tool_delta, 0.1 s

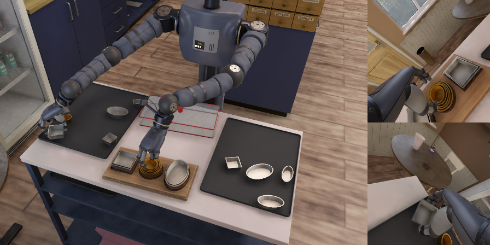R -536 993 1024, 0 100 0, -99 0 -17, 60, tips 15 9 125, 24 83 125, 6 84 125, -10 40 63, -21 39 57. L -111 939 826, 0 100 0, 56 0 83, 60, tips 15 -9 124, 24 -84 125, 6 -84 125, -10 -40 62, -22 -39 57. Base. Camera 1039, 1 68 74, 100 -2 0

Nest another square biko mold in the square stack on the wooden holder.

R500499471500500500485t501512500i500493499m500494499r500500498l501501497 L500501494500500500501t500500500i500500500m500499500r500500501l500500501 B500500500
